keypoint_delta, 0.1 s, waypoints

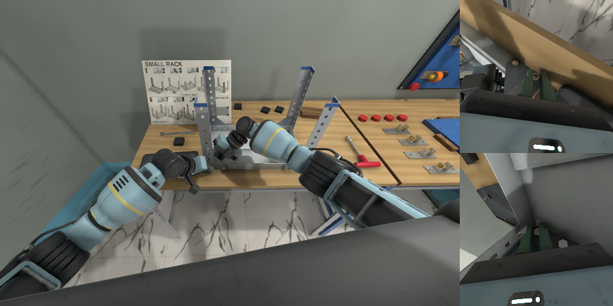R -74 553 433, -68 69 -24, 71 70 0, 12. L -85 553 395, 45 78 44, -86 50 0, 14. Base. Head -10 49. Camera 577, 0 75 66, 100 0 0

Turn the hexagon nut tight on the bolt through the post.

R499500499508509501492492500 L555487500409513498390546498 B501500500 E499500
